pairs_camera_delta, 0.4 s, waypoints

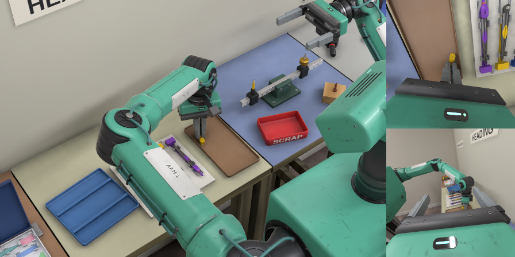R 255 -239 1496, -86 41 -29, -50 -61 62, 110. L 19 12 1664, 3 76 65, -97 17 -16, 4. Camera 2043, 0 -68 -73

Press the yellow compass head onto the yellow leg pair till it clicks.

R: position x=+0 y=+0 z=+0 rotation rx=+0.1 ry=+0.0 rz=+0.0 | L: position x=+0 y=-8 z=-9 rotation rx=-0.1 ry=-0.7 rz=-0.7 grip=-3
